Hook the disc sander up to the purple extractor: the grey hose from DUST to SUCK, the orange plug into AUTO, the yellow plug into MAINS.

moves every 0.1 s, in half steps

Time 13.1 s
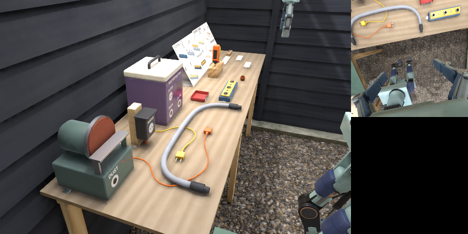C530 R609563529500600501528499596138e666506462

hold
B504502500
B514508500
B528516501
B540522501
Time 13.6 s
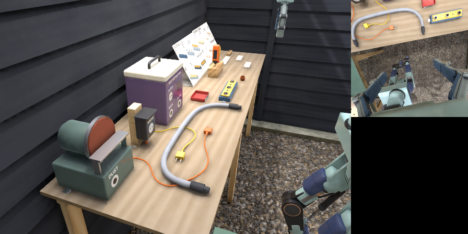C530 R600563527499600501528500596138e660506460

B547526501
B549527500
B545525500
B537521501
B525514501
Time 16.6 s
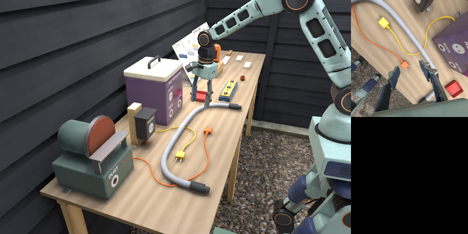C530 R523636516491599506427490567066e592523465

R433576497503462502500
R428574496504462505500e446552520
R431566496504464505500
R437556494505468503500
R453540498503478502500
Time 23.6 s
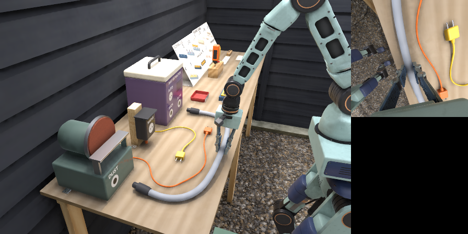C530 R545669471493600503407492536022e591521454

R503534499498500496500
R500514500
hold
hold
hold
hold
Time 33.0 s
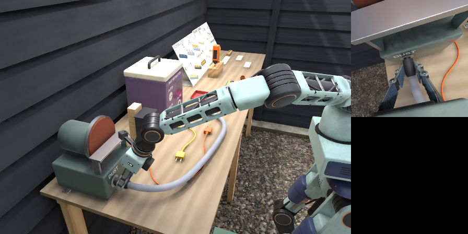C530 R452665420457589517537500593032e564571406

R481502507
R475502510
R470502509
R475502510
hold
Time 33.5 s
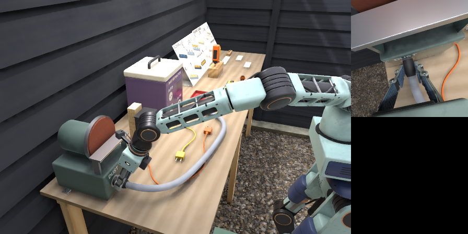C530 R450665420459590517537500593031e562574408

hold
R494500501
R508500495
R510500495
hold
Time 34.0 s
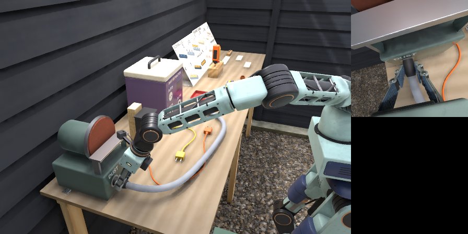C530 R450665420457589517537500593031e563571407

hold
R508500498500500500525
hold
hold
R501500498501500498500
hold
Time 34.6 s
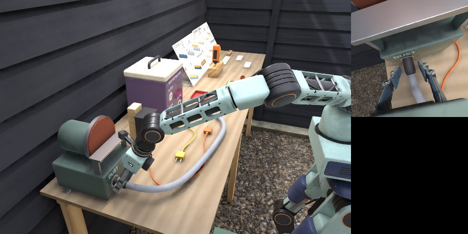C530 R451665420457589517537500593057e564571406

hold
R500498500500500500509
R504488498
R509474497
R522454503
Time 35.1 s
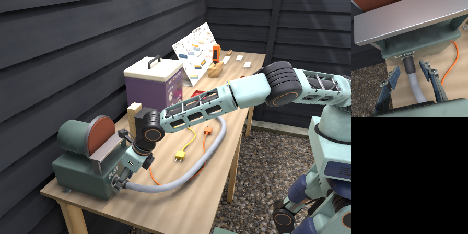C530 R452663419457589517537500593066e565568405

R533442515
R546452542e533430500
R557470566499502497500e531430511
R562484584e526432526
R564490589
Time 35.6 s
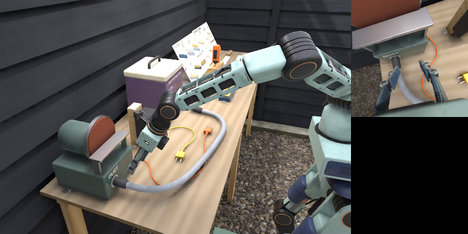C530 R465652432457589517537500593066e573550407

R563494594
R561492590
R560492594499502497500
R559492596
R555494595499502497500
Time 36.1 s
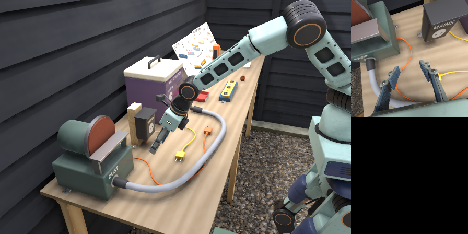C530 R481650457457589517538500593066e578534423

R554494597
R553494599
R551494598
R548494598499502497500
R546494597
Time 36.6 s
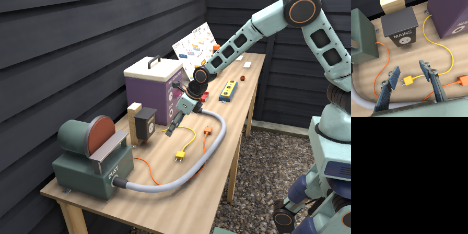C530 R495648484458589518539500592066e583526443

R549494601
R548494598500502500500
R546494597e522494562
R547494600
R547494600498502499500
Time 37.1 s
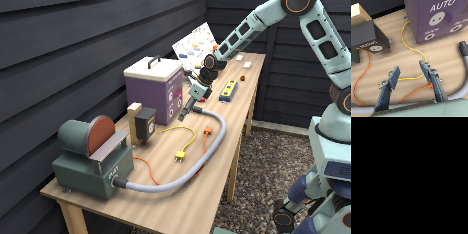C530 R508646511459589518540500592066e590523462

R547494600
R547494600
R546496597
R548504598
R546512597500502500500
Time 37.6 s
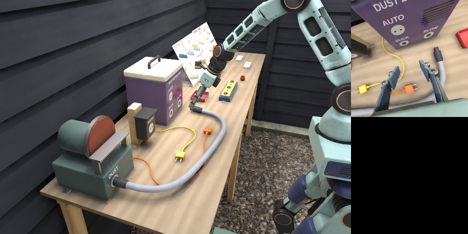C530 R521645539459590518541500591066e597525479

R547526596
R546538590
R541546579
R534546568501502498500e500538550
R524538547e497530534
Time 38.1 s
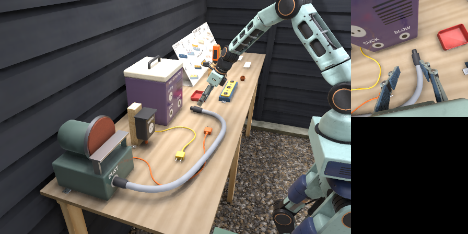C530 R533655562460590518542500591066e599534495

R516526530e501520524
R508512513e502508511
hold
hold
hold
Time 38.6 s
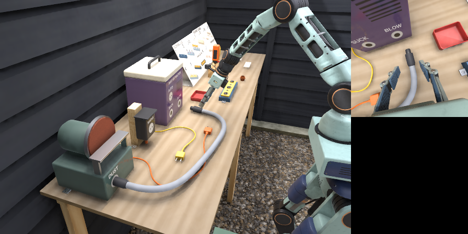C530 R535659565461590519542500591066e600536499

hold
R495508504501500503488
R488518507503500507500
R483532511503500509500
R480542513505500510500
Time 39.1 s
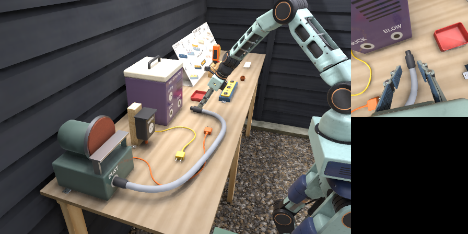C530 R533662567457588520542500591054e601539503

R479544515505500508500
R483540511503500507500
R487532506
R492522505
R494512501500500500500
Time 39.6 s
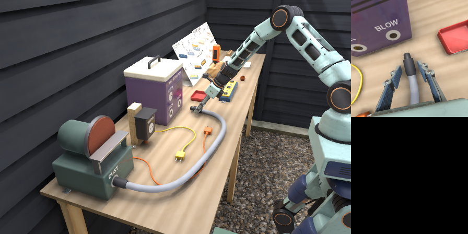C530 R529672570453585522543500591054e602547511

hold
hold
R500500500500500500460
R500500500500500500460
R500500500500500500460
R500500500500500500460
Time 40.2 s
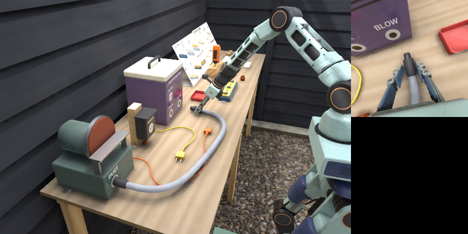C530 R529673570453585522543500590035e602548511

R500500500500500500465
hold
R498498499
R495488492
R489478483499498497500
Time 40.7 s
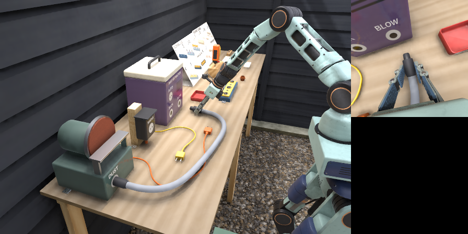C530 R528672569453585522542500591032e602547510

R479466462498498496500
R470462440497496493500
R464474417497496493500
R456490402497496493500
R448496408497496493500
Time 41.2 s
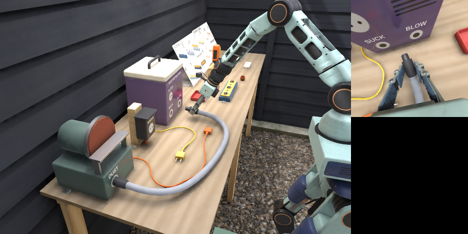C530 R520665552456588518539500592035e594539497

R444496425497496493500
R454496453497498493500
R467496478
R481496492
hold
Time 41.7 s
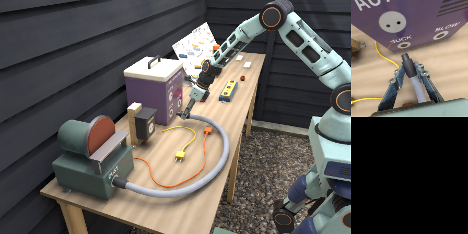C530 R509664540459590516536500593034e584539486

hold
R500500500
hold
hold
hold
R497502501500506500500
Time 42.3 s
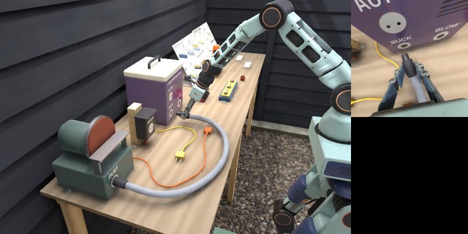C530 R509664540459590516536500593034e584540486

R494504501500510500500
R492506502500514500500
R489506502500518500500
R490506501500518500500
R493504500500514500500
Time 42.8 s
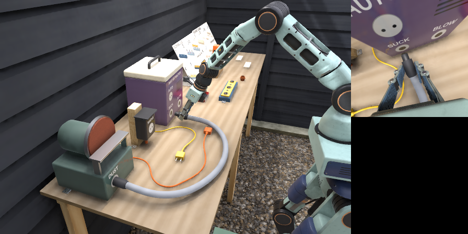C530 R507666541461590520546500589034e580541483

R497502501
hold
hold
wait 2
R487500501500506500500
R478500505500508500500
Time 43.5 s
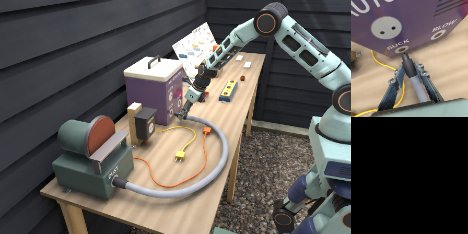C530 R505666542462590521548500588034e578543481

R470502506
R470500509
R477496509497504498500
R486494507497504493500e476520482
R488494504498504492500e475520479
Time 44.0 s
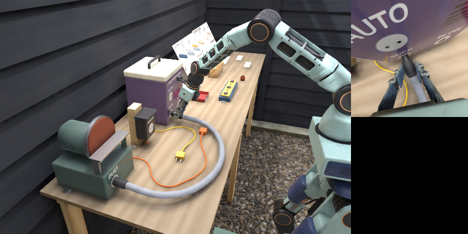C530 R500666543466592520549499587034e572548479

R487492506497504493500e479518481
R487492506497504493500e480520487
R484490506498504492500
R484490506499504494500
R487490506499504494500
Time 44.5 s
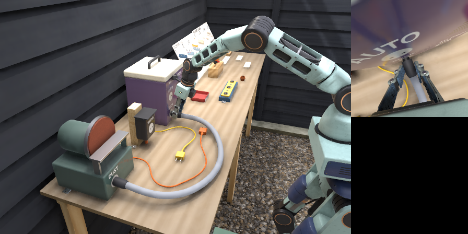C530 R498665544475595516548498588034e568553476

hold
hold
hold
R487494506
R480494509
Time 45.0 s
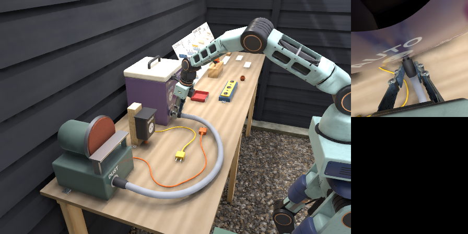C530 R498665544476596516548497587034e567555476

R473494511
R471492512
R471492512
hold
hold
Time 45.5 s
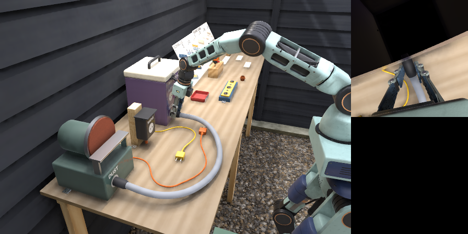C530 R497665544478596515548497588034e566558477

R493494503
R506494499
R509494497
hold
hold
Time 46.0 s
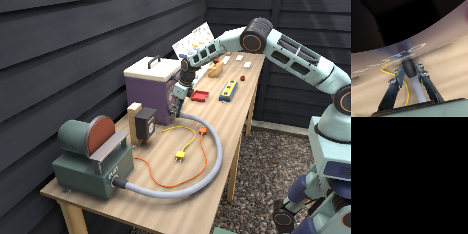C530 R497665544475595517548497588034e567555476

R508494498499504502522
hold
hold
R500498500
R499498502500502500509
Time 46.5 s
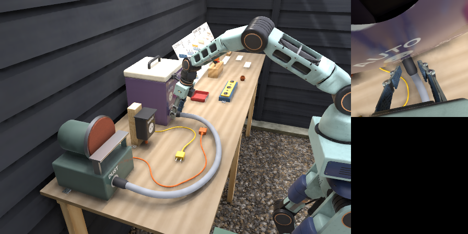C530 R498664544475595517550498587058e567554476

R503488499
R507474497
R512454493500504500500
R519442486500508500500
R524448478502518501500
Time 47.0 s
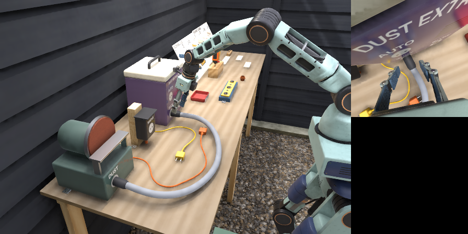C530 R501654542475595518554498584065e570547472

R530466472504528501500
R531480468506534502500
R530486465506536502500
R527490465506536502500
R524490463506536502500
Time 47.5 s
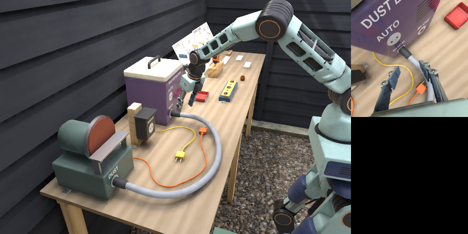C530 R509649533480593531578496563065e572539455

R523490460504536501500
R522490459504536501500
R517492459506536502500
R514492457506536502500
R514496457506536502500
